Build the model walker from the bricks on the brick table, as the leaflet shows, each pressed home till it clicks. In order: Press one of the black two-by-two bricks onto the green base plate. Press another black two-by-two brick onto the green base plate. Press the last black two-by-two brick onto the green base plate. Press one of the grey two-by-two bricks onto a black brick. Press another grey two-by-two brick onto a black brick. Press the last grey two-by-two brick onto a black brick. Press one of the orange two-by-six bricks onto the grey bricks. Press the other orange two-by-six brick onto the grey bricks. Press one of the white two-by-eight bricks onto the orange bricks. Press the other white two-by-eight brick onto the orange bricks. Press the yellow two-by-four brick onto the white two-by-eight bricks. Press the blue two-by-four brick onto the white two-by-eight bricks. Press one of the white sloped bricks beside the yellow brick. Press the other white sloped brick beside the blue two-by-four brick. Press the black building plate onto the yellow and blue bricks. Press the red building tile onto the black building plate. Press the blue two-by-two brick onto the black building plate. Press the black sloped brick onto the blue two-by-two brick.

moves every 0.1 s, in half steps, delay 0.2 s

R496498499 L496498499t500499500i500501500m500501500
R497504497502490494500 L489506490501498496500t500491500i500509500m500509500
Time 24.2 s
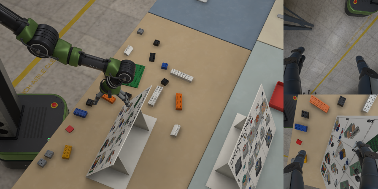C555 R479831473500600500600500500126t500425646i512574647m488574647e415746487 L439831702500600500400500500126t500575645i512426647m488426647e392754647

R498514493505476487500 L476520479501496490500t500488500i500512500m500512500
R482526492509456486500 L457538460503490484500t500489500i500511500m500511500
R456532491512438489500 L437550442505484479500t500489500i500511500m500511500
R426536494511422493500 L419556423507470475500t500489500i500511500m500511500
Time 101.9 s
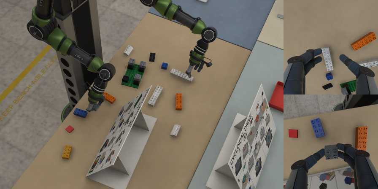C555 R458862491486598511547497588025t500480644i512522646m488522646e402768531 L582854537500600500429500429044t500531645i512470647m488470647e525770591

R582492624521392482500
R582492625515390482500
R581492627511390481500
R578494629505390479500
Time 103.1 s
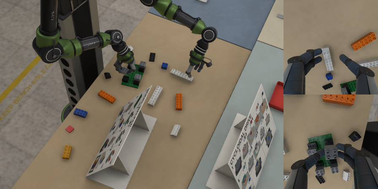C555 R493860545496600502407495536025t500480644i512522646m488522646e414771502 L582854537500600500429500429044t500531645i512470647m488470647e525770591

hold
hold
hold
hold
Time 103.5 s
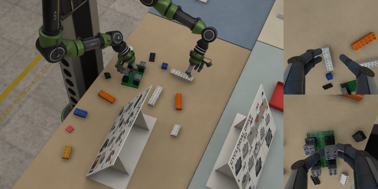C555 R494864547497600501405497530025t500480644i512522646m488522646e417772503 L582854537500600500429500429044t500531645i512470647m488470647e525770591

R498508499499500502500
R499518497501500504500
R501526498
R500530500
R499526502499500502500
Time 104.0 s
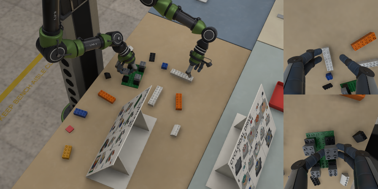C555 R494865547496600501405496530025t500480644i512522646m488522646e417772504 L582854537500600500429500429044t500531645i512470647m488470647e525770591

R497520501
R497514501
R498510499
R498510499
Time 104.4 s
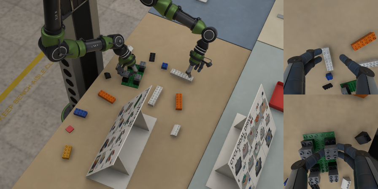C555 R494870547495600501405495530025t500480644i512522646m488522646e419773506 L582854537500600500429500429044t500531645i512470647m488470647e525770591

R498514499t500527488i500473488m500472488
R498516499
R498516499 L500498500
hold
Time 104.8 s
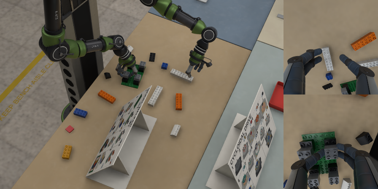C555 R494871547495600501405495529025t500480644i512522646m488522646e420773506 L582854537500600500429500429044t500531645i512470647m488470647e525770591

R498514499t500529485i500475490m500474489
R498508499
R498504499
hold
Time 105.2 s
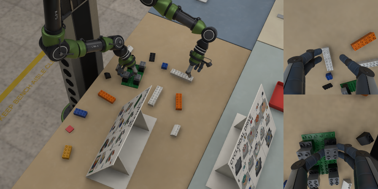C555 R494871547495600501405495529025t500480643i512522646m488522646e420773506 L582853537500600500429500429044t500531645i512470647m488470647e525770591

hold
R497504501
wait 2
R497502501t500515494i500486496m500486496
R497498501t500500499i500499500m500499500
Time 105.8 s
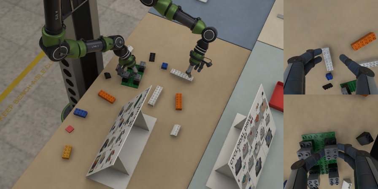C555 R494871547495600501405495529025t500480643i512523646m488522646e420773506 L583853537500600500429500429044t500531645i512470647m488470647e525770591

Rt500499500i500501500m500501500
R498494499t500498500i500503500m500503500
R500472500t500498500i500504500m500504500
R495452496501502498500t500497500
R472444469501510496500m500503500
R444454434504520495500t500496501i500502500
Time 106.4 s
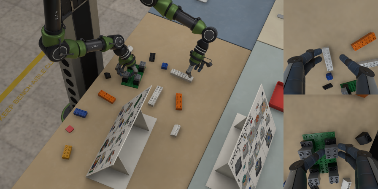C555 R494869547495600501405495530033t500477643i512526646m488526647e419773506 L583854537500600500429500429044t500531645i512470647m488470647e525770591

R417470402502528494500t500496502
R402482384500532494500t500496502m500501500
R401490383498532495500
R407496394497530497500
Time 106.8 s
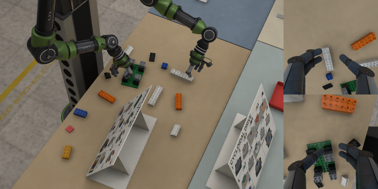C555 R486862536497600503408496540039t500472645i512528646m488528647e409769499 L583854537500600500429500429044t500531645i512470647m488470647e525770591

R422504414494524498500t500499500
R440514435494520498500
R461524459
R481528481
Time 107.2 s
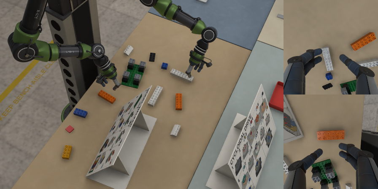C555 R472861519500600501416499554041t500470646i512529646m488529647e391762496 L582853537500600500429500429044t500531645i512470647m488470647e525770591

R492522493
hold
hold
R499500502
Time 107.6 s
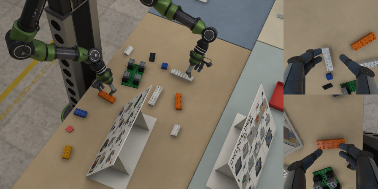C555 R468865515500600500418500557042t500470645i512529646m488529647e388760498 L583853537500600500429500429044t500531645i512470647m488470647e525770591

hold
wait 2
R499506502t500496500i500505500m500504500
R499512502t500487500i500513500m500513500
R501516504t500480500i500521500m500521500
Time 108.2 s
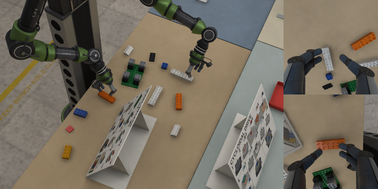C555 R468866515500600500418500557042t500470645i512529646m488529647e388760498 L582853537500600500429500429044t500531645i512470647m488470647e525770591

R501518504t500475500i500525500m500525500
R501518504t500474500i500526500m500526500
R501520503500502500500
R499528502
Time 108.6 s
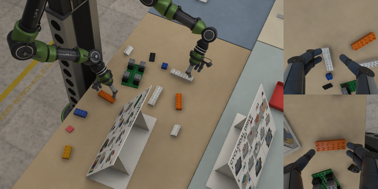C555 R468868515500600500418500557089t500446646i512552647m488552647e390761498 L583853537500600500429500429044t500531645i512470647m488470647e525770591

R499536502
R497538501
R500530500
R498518499
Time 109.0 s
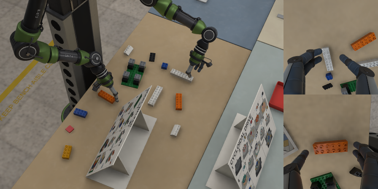C555 R469873515500600500418500558116t500433646i512565647m488565647e392763499 L583853537500600500429500429044t500531645i512470647m488470647e525770591

R499508502
hold
R499500502
hold
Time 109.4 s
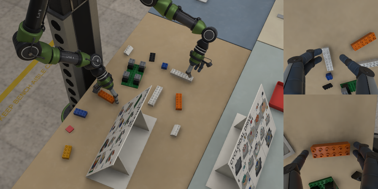C555 R469876515500600500418500558116t500433646i512566647m488565647e394764500 L583853537500600500429500429044t500531645i512470647m488470647e525770591

hold
R499500502t500508500i500492500m500493500
R499502502t500511500i500488500m500489500
Rt500511500i500489500m500490500
Rt500510500i500489500m500490500
Rt500511500i500488500m500489500
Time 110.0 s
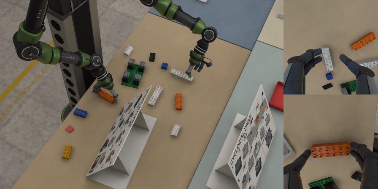C555 R469877515500600500418500558099t500441646i512557647m488558647e394764500 L583853537500600500429500429044t500531645i512470647m488470647e525770591

R499496502t500500499i500499500m500501500
R497476501t500513501i500490501m500492501
R502454505t500529499i500479500m500481500
R522442529500494500500t500539495i500470498m500471498
R546442556502488501500
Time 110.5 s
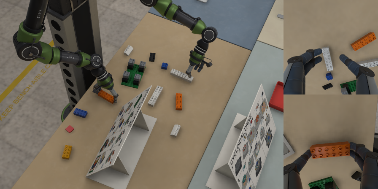C555 R469876515500600500418500558092t500445645i512553647m488554647e394764500 L583853537500600500429500429044t500531645i512470647m488470647e525770591

R573446589504480501500t500538494i500467497m500469497
R590450607504478499500
R598454621504476499500
R599458625503476499500
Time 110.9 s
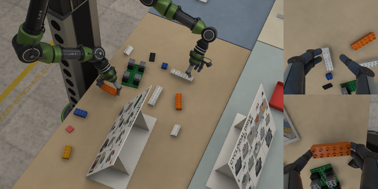C555 R474867522500600501415500553089t500448645i512553647m488554647e397764496 L582853537500600500429500429044t500531645i512470647m488470647e525770591

R597464629503478499500
R594468627501480498500
R588470619498482499500
R579474608496482501500
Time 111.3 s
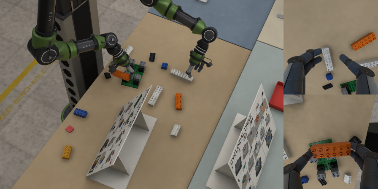C555 R491860542500600502409499542089t500448645i512553647m488554647e412770499 L583854537500600500429500429044t500531645i512470647m488470647e525770591

R564488585496486501500
R546504564497490501500
R525518538
R511524518
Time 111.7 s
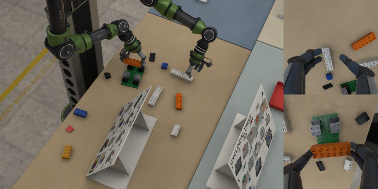C555 R504856560500600501405500532089t500448645i512553647m488554647e426774510 L583854537500600500429500429044t500531645i512470647m488470647e525770591

R502520505
hold
hold
hold
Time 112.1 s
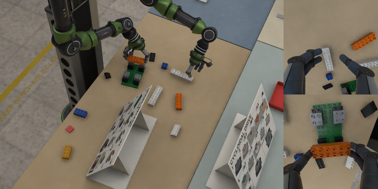C555 R508859565500600500405500530089t500448645i512553647m488554647e431775514 L583854537500600500429500429044t500531645i512470647m488470647e525770591

R497508501
R499516502497500501500
R499522502
R500520500
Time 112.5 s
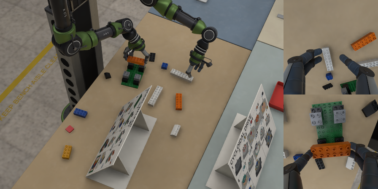C555 R508860565500600500405500530089t500448645i512553647m488554647e432775515 L583854537500600500429500429044t500531645i512470647m488470647e525770591

R498518499
R498514499
R498512499
R498508499
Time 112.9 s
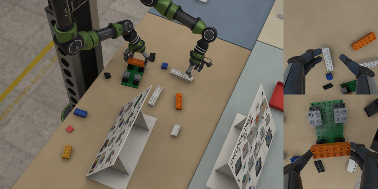C555 R508864565499600499405499530089t500448645i512553647m488554647e433775516 L583854537500600500429500429044t500531645i512470647m488470647e525770591

R498506499
R498506499
hold
hold
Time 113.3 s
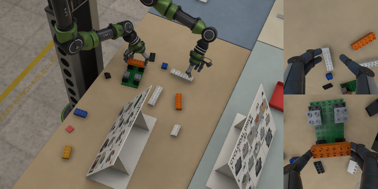C555 R508865565499600499405499530089t500448645i512553647m488554647e434775516 L583853537500600500429500429044t500531645i512470647m488470647e525770591

R497502501t500528497i500475499m500476499
R497496501t500510500i500491500m500492500
R497484501t500499500i500501500m500501500
R498472499t500498500i500502500m500502500
R499460502t500497500i500503500m500503500
R498460499t500497500i500504500m500504500
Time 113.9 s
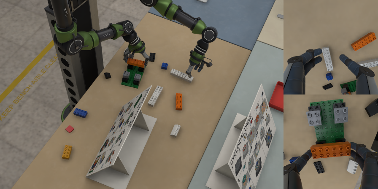C555 R508864565499600499405499530093t500446645i512555646m488555646e433775516 L583854537500600500429500429044t500531645i512470647m488470647e525770591

R497470501t500491500i500507500m500508500
Rt500493500i500505500m500505500
Rm500502500
R498498499
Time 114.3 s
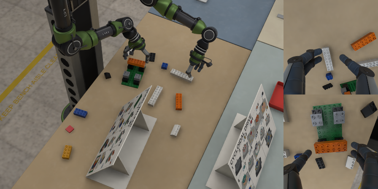C555 R508858565499600499405500530105t500439645i512561647m488561647e432775515 L583853537500600500429500429044t500531645i512470647m488470647e525770591

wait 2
R500502513501516498500t500510500i500491500m500491500
R503504522501530498500t500514500i500488500m500488500
R505504523501530498500t500513500i500488500m500488500
R502502513t500513500i500488500m500488500
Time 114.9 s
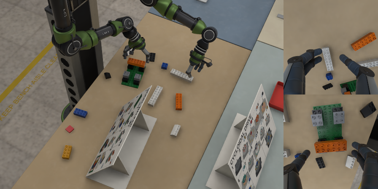C555 R508858565499600499405499532104t500439645i512560647m488560647e432775515 L583854537500600500429500429044t500531645i512470647m488470647e525770591

R500506506t500506500i500488500m500488500
R497512501t500506500i500495500m500495500
R498518499t500505500i500495500m500495500
R496520499t500509500i500495500m500495500
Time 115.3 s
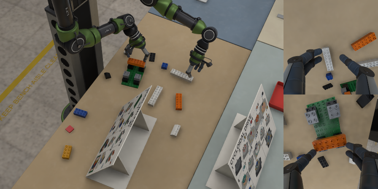C555 R509859568500600500410500544073t500455645i512544647m488544647e435775518 L583854537500600500429500429044t500531645i512470647m488470647e525770591

R498520499t500502500i500497500m500497500
R496522499t500506500i500495500m500497500
R496520501t500512499i500490500m500493499
R496516501t500515498i500488500m500492499
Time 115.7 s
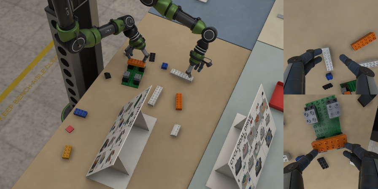C555 R509861568500600499410500544065t500459645i512543646m488539647e436775519 L582853537500600500429500429044t500531645i512470647m488470647e525770591

R496508501t500512499i500489501m500495500
R496496501t500509499i500491500m500501500
R496484501t500506500i500493501m500504501
R496474501501500498500t500504500i500494500m500505500
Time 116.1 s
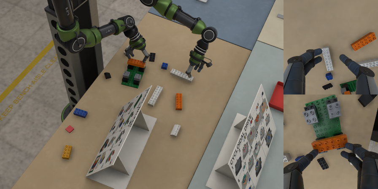C555 R509861568499600499410500544062t500459645i512543646m488532646e436775519 L583854537500600500429500429044t500531645i512470647m488470647e525770591

R496474501t500502500i500494500m500505500
Rt500501500i500495500
R498492499t500501500i500496500m500503500
Rt500503500i500495500m500500501
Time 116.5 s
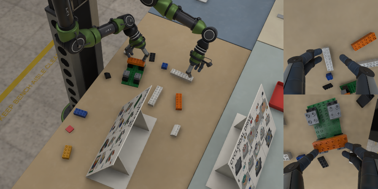C555 R509858568500600500410500544063t500460645i512544646m488537646e435775518 L583854537500600500429500429044t500531645i512470647m488470647e525770591

Rt500499500i500498500m500501500
R498500499
hold
hold
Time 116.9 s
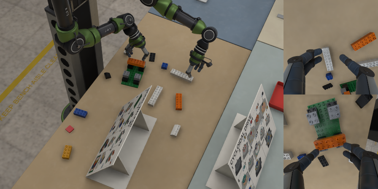C555 R509857568500600500410500544061t500461645i512540646m488539647e435775518 L583854537500600500429500429044t500531645i512470647m488470647e525770591

R496500499
hold
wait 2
R494484492502506501500 L489502483503490499500t500504500i500496500m500496500
R489470477503514503500 L476508464504478499500t500513500i500487500m500487500
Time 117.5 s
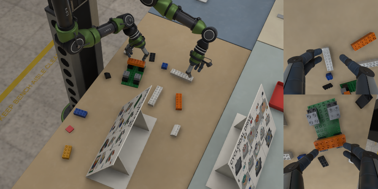C555 R508858567500600500410500544063t500460645i512540646m488540646e435775517 L583853537500600500429500429044t500531645i512470647m488470647e525770591

R477470445506534508500 L459512440506464500500t500520500i500480500m500480500
R464482414507552511500 L446516422506454500500t500525500i500475500m500475500
R452492382507570515500 L437522406504444499500t500525500i500475500m500475500
R445494365506580515500 L431526398503436499500m500483499
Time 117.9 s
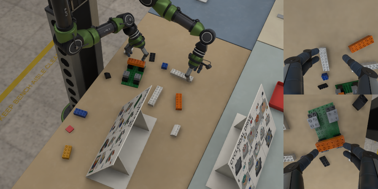C555 R507854564499600502413498550063t500460645i512540646m488540646e432775515 L580855533500600502436502423066t500543646i512459647m488459647e523770590

R439496358504586514500 L432524403498432499500
R435498357502588513500 L437522413494434498500
R438500367498586512500 L451526434491446497500
R444502375497580509500 L463530453491460497500
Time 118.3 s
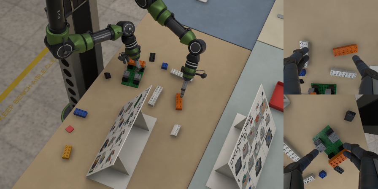C555 R499853544492599508441489580063t500460645i512540646m488540646e423774510 L570859517499600505465504406114t500567646i512435647m488435647e519771587

R449502389494574506500 L479532476492476497500
R452502401494568506500 L491528490
R459502416492558504500 L499518497
R464502433492548504500
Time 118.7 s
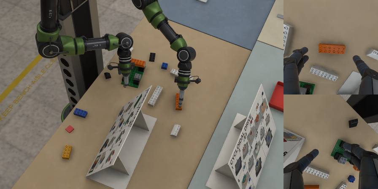C555 R490853523491599512484487598063t500460645i512540646m488540646e412772511 L563863508499600501491501400116t500568646i512434647m488434647e516771586

R473500450493534502500
R479500468495524502500
R489500483497514501500
hold
